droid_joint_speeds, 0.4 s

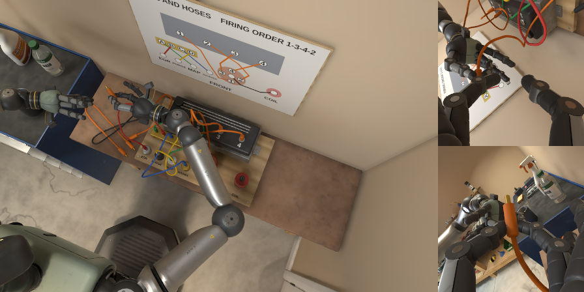R joints 78 33 -78 89 -13 35 -152, 606 106 347, -1 100 -1, 75 0 -66, 6, tips 0 -12 143, 23 77 145, 0 12 146, -23 78 145. L joints 61 80 -56 116 -28 25 37, 569 208 300, 46 -83 -32, 48 53 -70, 26, tips 0 22 145, 23 -103 129, 0 -21 147, -23 -100 132. Torso joints 702. Base. Camera 308 -400 1309, 27 11 -96, 38 -93 0

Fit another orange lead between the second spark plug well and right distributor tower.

[0.22, -0.41, 0.04, -0.34, -0.08, -0.08, 0.14, 1.00, 0.000, 0.000, 0.000, 0.000, 0.000, 0.000, 0.000, 0.000, 0.000, 0.000, 0.000, 0.000, 0.09, 0.12, -0.09, 0.18, -0.74, -0.56, -1.25, 0.80, 0.000, 0.000, 0.000, 0.000, 0.000, 0.000, 0.000, 0.000, 0.000, 0.000, 0.000, 0.000, 0.000, 0.000, 0.000, 0.000]
